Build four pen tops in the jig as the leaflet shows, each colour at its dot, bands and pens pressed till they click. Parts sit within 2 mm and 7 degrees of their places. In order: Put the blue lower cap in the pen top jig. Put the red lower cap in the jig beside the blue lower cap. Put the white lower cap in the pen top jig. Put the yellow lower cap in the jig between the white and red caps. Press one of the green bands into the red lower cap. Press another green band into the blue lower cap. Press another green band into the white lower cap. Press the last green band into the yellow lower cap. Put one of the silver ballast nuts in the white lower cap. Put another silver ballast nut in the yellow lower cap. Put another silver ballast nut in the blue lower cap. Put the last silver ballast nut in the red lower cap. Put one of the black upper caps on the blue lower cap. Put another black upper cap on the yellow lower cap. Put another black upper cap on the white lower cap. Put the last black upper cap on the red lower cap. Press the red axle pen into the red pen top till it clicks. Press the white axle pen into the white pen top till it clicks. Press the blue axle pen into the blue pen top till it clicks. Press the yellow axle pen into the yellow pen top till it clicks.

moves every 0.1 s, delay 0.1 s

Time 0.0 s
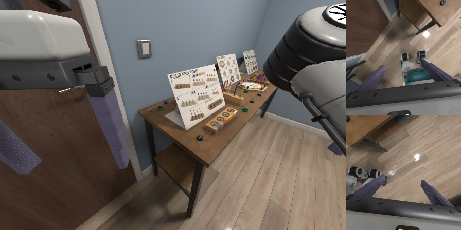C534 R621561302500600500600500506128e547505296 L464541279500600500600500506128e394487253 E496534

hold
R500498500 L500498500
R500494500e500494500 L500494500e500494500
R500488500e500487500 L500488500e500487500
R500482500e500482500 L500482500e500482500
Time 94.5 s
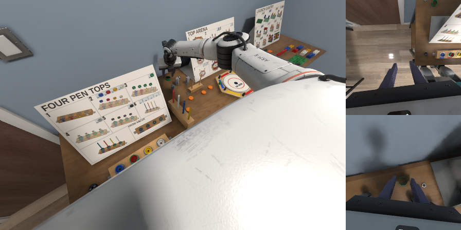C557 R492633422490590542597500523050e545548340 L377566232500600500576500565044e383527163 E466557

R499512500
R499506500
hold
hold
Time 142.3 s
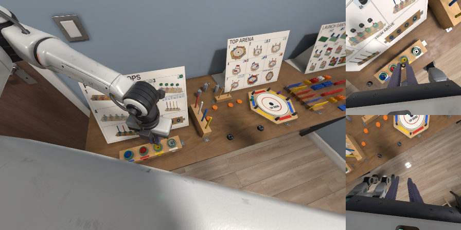C556 R615567277500600500593500465030e635528211 L482619296499600500597501476016e415527316 E513556

L501508500
L501504500
hold
hold
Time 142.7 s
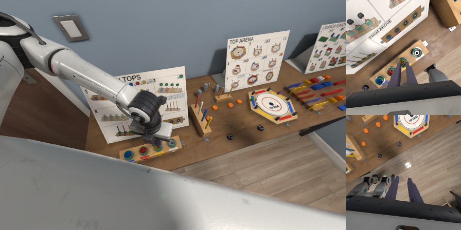C556 R615567277500600500594500465030e635528211 L483624296500600501597500476016e416530317 E513556

hold
L500505500
L500510500
L500509500
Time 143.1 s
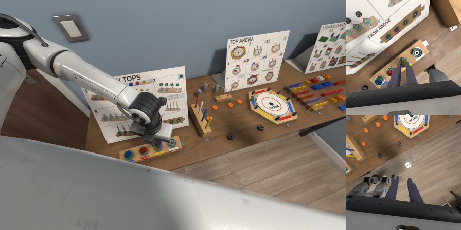C556 R615567277500600500593500465030e635528211 L483627295500600500597501476016e417531317 E513556

L500506500
L500504500
L500502500500500500514
hold
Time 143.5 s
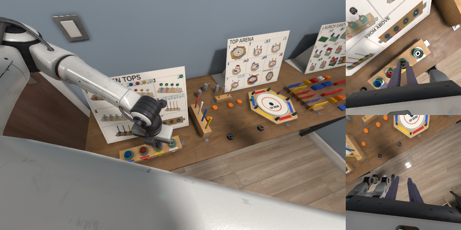C556 R615567277500600500593500465030e635528211 L483628295500600500597501476016e417532317 E513556

hold
hold
hold
hold
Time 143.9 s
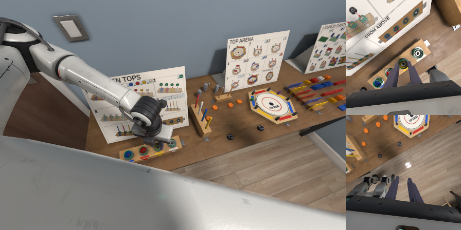C556 R615567277500600500593500465030e635528211 L483628295500600500597501476030e417532317 E513556

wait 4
L500493500
L498484501
L488475505
L477469509500499500500
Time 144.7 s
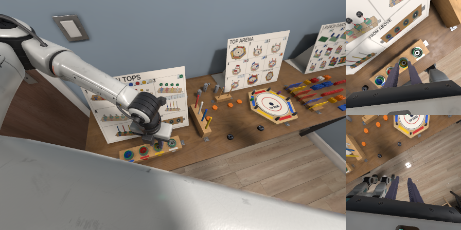C556 R615567277500600500593500465030e635528211 L482624296500600501597500476030e416530316 E513556

L467467512
L461468515499499500500
L459469516499498500500
L458469516e455492461
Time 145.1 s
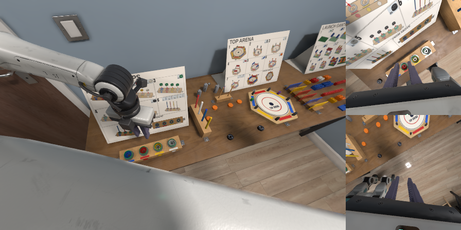C556 R615567277500600500593500465030e635528211 L465608303501600500598499478030e392522302 E513556

L458469516500498501500e462495461
L459468517
L459467517500498501500
L460467517500497501500
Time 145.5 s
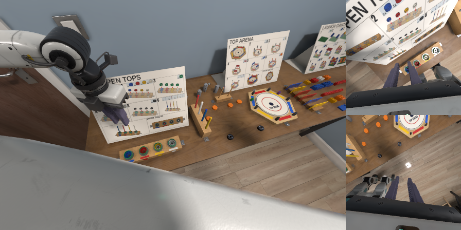C556 R615567277500600500593500465030e635529211 L450595309501600500598499480030e379522289 E513556

L460467517500496502500
L459467517500496502500
L459467516499496501500
L459468516499496501500
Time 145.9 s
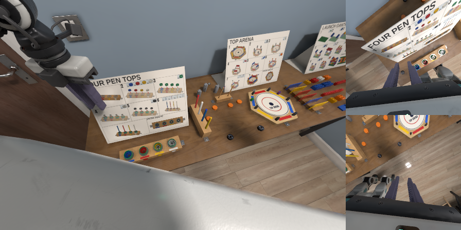C556 R615567277500600500593500465030e635529211 L432581316501600500599499485030e370525276 E513556

L462471515
R500500500 L468476512
L478483509500499501500
L486490506
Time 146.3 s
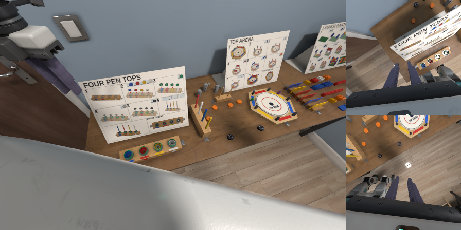C556 R615567277500600500593500465030e635528211 L417569321501600500599499488030e368527271 E513556

L493495503
hold
hold
hold
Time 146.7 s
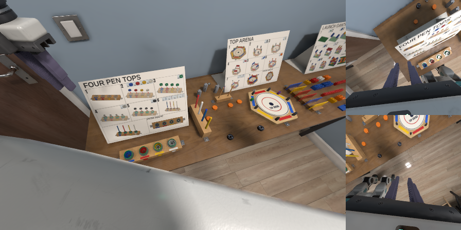C556 R615567277500600500593500465030e635528211 L415567323501600500599499489030e368527271 E513556

B500500502
B500500509
B500500519
B500500528
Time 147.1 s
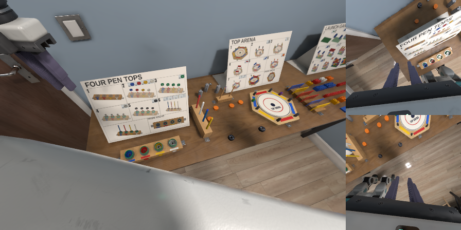C556 R615567277500600500594500465030e635528210 L415567323500600500599500489030e368527272 E513556

R499500501 L499501500 B500500537
B500500546
L499500499 B500500554
B500500560
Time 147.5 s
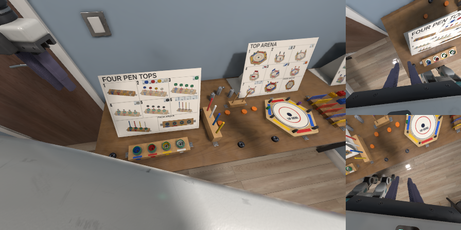C556 R615567278500600500594500465030e635528208 L415567323500600500599500489030e369527273 E513556

B500500566
B500500572
R500500501 B500500576
L499500500 B500500578
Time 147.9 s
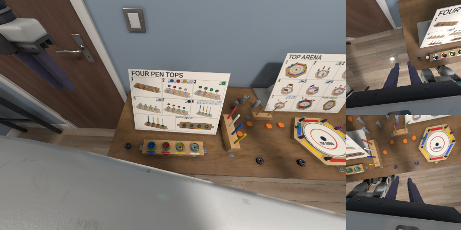C556 R615567278500600500593500465030e635528207 L414567322500600500599500489030e369527274 E513556

B500500579
B500500579
B500500579
B500500577
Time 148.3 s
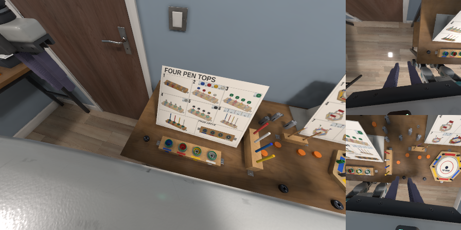C556 R615567278500600500593500465030e635528207 L414567322501600500599499489030e369527274 E513556

B500500573
B500500569
B500500563
B500500557
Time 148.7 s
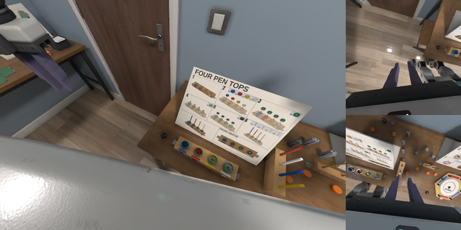C556 R615567278500600500593500465030e635528212 L414567322501600500599499489030e368528270 E513556

L501500500 B500500549
R500500499 B500500541
B500500533
B500500524
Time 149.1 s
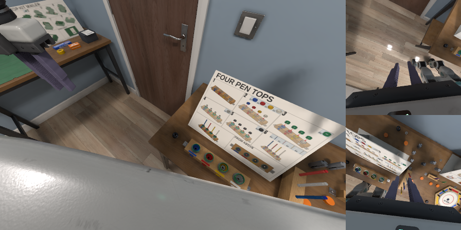C556 R615567278500600500594500465030e635528210 L415567322501600500599499489030e368527272 E513556

L501500501 B500500514
R501500499
hold
hold
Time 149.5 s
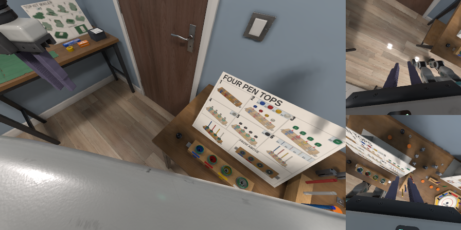C556 R615567277500600500593500464030e635528211 L415567323501600500599499489030e368527270 E513556

hold
hold
E489499
E464496
E430492
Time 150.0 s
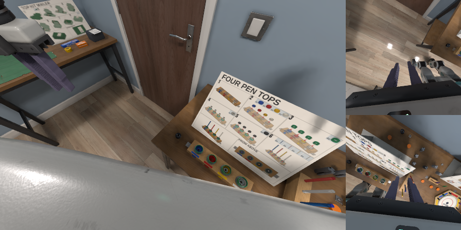C556 R614567280500600500594500467030e635529214 L413567321500600500600500491030e367527268 E511556

E399488
E379486
E375485
E388487
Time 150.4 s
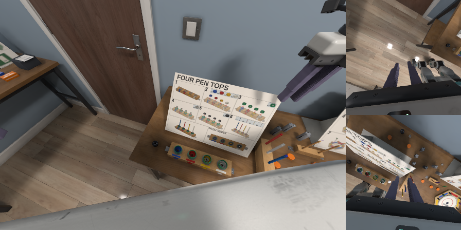C553 R578568328500600500599500516030e628529281 L382568268500600500592500540030e367528199 E483553

E416490
E451494
hold
hold
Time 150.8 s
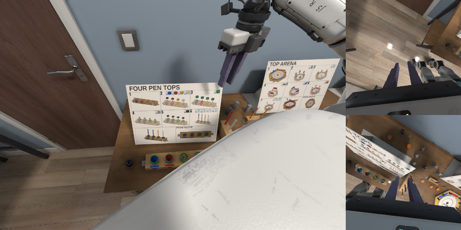C551 R549569346500600500590500543030e610530314 L377569233500600500577500564030e382529163 E467551

hold
hold
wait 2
R507505502500501500500
R515510506500502500500
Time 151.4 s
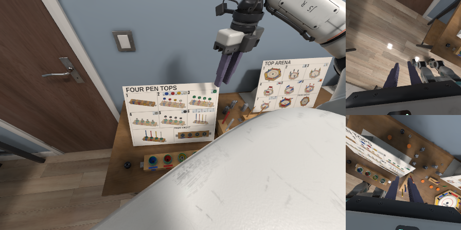C551 R547569346500600500590500544030e609530316 L377569231500600500576500565030e383529162 E466551

R525517510501507500500
R532523514501512501500
R532524515501516501500
R529523514502518500500
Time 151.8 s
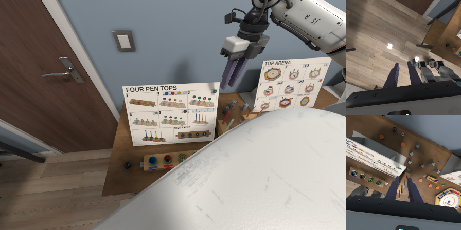C551 R557576350499600501594500534030e615534309 L377569231501600500576499565030e383529161 E466551

R527522514502519500500
R527521516502519500500
R527521517502518500500
R526522518502518499500
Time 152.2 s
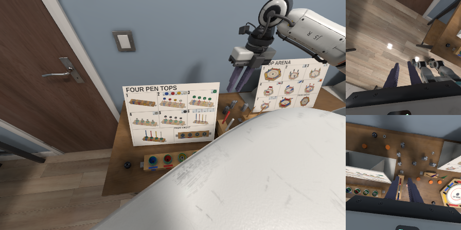C551 R569586357499600503600500507030e619537302 L377569231501600500576499565030e383529162 E466551

R525522519503519499500
R523521521503519500500
R522521521502519500500
R522521522502518499500e497502503
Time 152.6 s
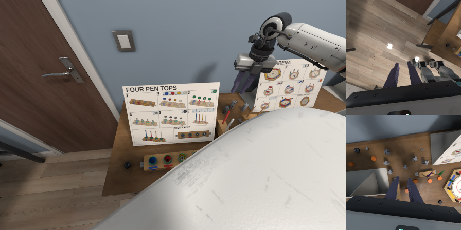C551 R580595365501600506598500478030e621538299 L377569231501600500576499565030e383529162 E466551

R521521523502518499500
R520521523503519499500
R520522522502519499500
R520522522502518499500
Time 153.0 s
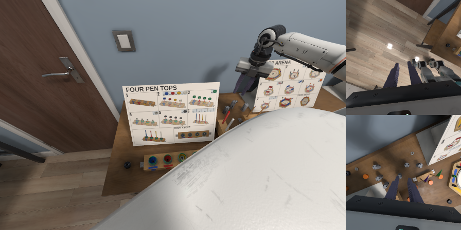C551 R591606376505600507586500448030e619537304 L377568231500600500576500565030e383529162 E466551

R520522522502518498500
R520523522502519498500
R520523521502519498500
R520524520502518498500
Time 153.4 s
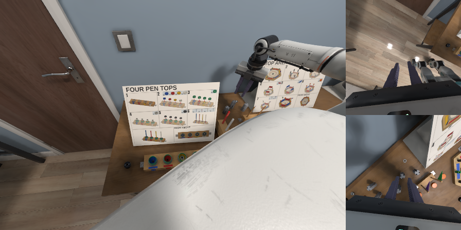C551 R599614385508599507570499429030e615537309 L377568231500600500576500565030e383529162 E466551

R520526521502517499500
R521529521502516499500
R517532517501512499500e477504523
R512532513501507499500
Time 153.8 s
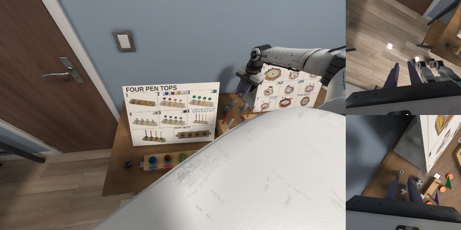C551 R608626394512599506549500413030e607538318 L377568231500600500576500565030e383529162 E466551

R507523508
R502515502
R500507500501500500500
R500504500
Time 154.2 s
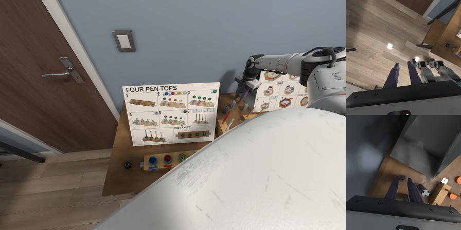C551 R611637397513599506543500410030e600541324 L377569231500600500576500565030e383529161 E466551

R500502500
hold
hold
hold
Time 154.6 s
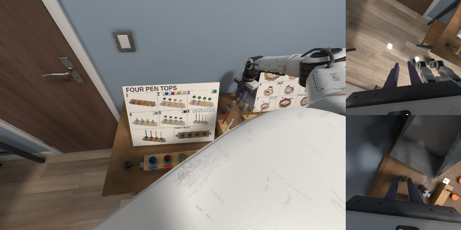C551 R611638397513599507543500410030e600541324 L377569231500600500576500565030e383529161 E466551

R500505501
R500510503
R500508503
R500503501
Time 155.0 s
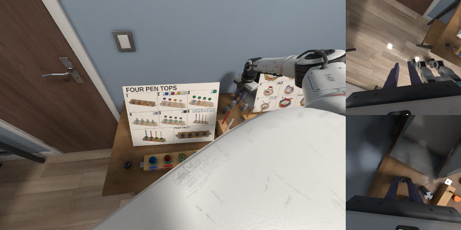C551 R611641398513599506543500410030e598542325 L377569231500600500576500565030e383529161 E466551

hold
R500500499500501500470
R500500500
hold
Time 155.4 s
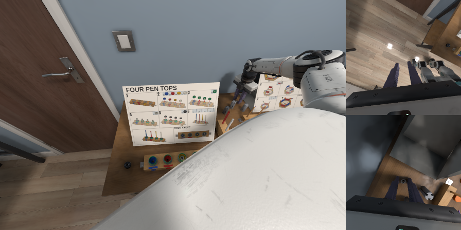C551 R611641398513599506543500409030e598543325 L377569231500600500576500565030e383529162 E466551

hold
hold
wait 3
R500492500
R500481500500499500500
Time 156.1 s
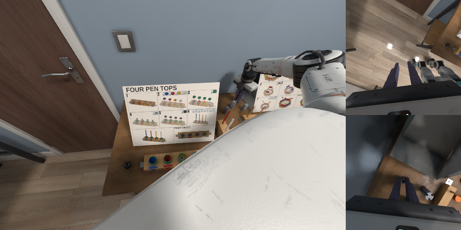C551 R611641398513599506543500410016e598543325 L377569231500600500576500565030e383529161 E466551

R499466497500498500500
R496454495500497500500
R492449491499495500500
R488450486499492500500
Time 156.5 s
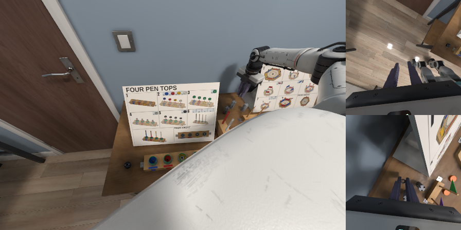C551 R609621396513599507547500412016e607536318 L377569231500600500576500565030e383529162 E466551

R484453481499490500500
R480456476499488500500
R476460472499487500500
R473464469499487500500
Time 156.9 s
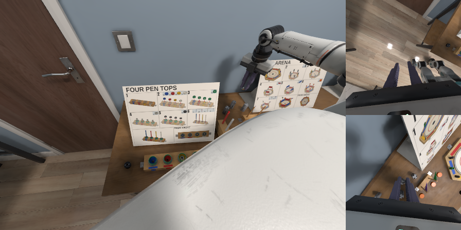C551 R602604388512599510560501420016e614536310 L377569231500600500576500565030e383529162 E466551

R470469467499487500500
R467473466499487500500
R464477464498487500500e504506491
R462481464498488501500e502507495
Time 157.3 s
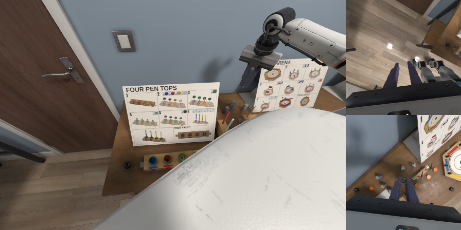C551 R589591374511599513574501433016e619538302 L377569231500600500576500565030e383529162 E466551

R461484465498488501500
R459486465498487500500
R457489466498486500500
R454491467499485501500
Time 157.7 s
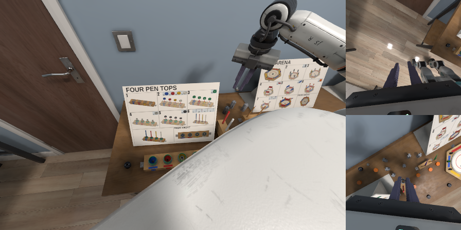C551 R572583359509599514585500448016e620539301 L377569231500600500576500565030e383529162 E466551

R453494469499485501500
R452497470498485500500
R451500471498485500500
R450503472499484501500
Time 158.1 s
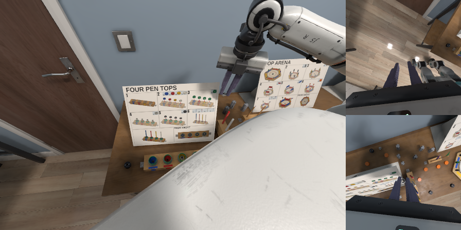C551 R552581346506599515595499468016e616536307 L377569231500600500576500565030e383529162 E466551

R450505473499483501500
R450508473498483501500e471483528
R450511473498482501500e466481528
R451512473499482501500
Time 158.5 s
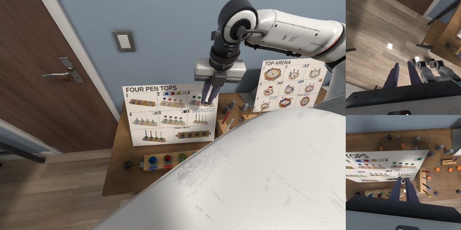C551 R531583334502599516600499492016e606529319 L377569231500600500576500565030e383529162 E466551

R453515471499482501500
R454517470499482501500
R455518469499482500500e449490523
R456520468499482500500
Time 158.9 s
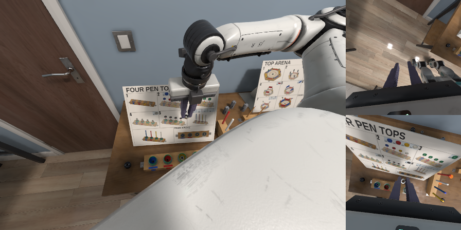C551 R511590322498599516598499519016e587524331 L377569231500600500576500565030e383529161 E466551

R458521468499482501500
R460524467499483501500
R461527468499484501500
R463531469499485501500e446510504
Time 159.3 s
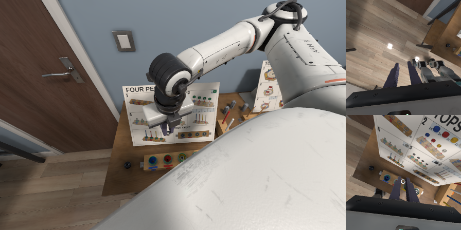C551 R491601307494599514589499546016e557524339 L377569231500600500576500565030e383529162 E466551

R467535471499488501500
R471539474499491501500
R479540481499495500500
R488538488499497500500
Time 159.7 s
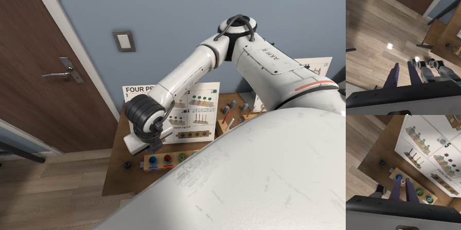C551 R480614297492599513582499558016e540529339 L377568231500600500576500565030e383529162 E466551

R495528494
R498516497
R500508499
R500504500
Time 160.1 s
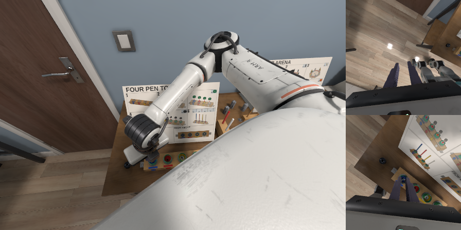C551 R477625295491599512581500559016e534536338 L377568231500600500576500565030e383529162 E466551

hold
hold
hold
R500505500
R500510500
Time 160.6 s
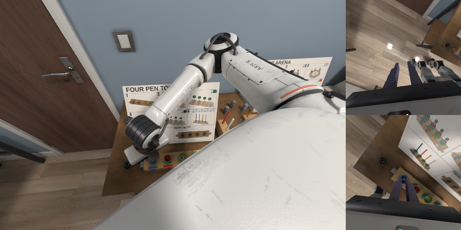C551 R477625295491599512581500559016e534537338 L377568231500600500576500565030e383529162 E466551

R500510500
R500507500
hold
R500501500500500500514
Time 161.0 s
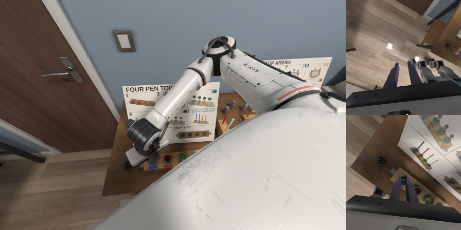C551 R477629295492599512581500559016e534539338 L377568231500600500576500565030e383529162 E466551

R500501500
hold
hold
hold
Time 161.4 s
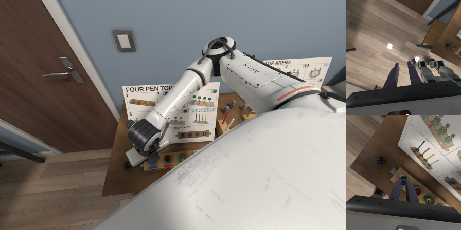C551 R477630295492599512581500559022e534540338 L377568231500600500576500565030e383529162 E466551

hold
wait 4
R500492500
R501484502
R502476511500501500500
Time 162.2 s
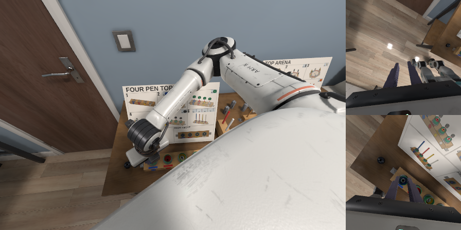C551 R477628295492599512581500559030e534539338 L377568231500600500576500565030e383529162 E466551

R505470521499502500500
R508464529499503500500
R511462534500503499500
R513462536500503499500
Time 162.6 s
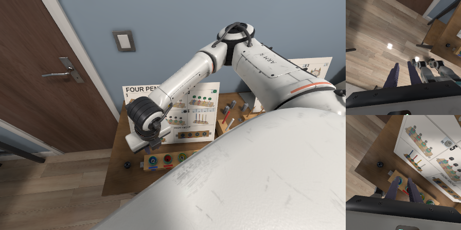C551 R480613305492599512583500556030e548528340 L377568231501600500576500565030e383529161 E466551

R513462536500504499500
R514462536500504500500e532481495
R514463536500504500500
R514464537500504500500
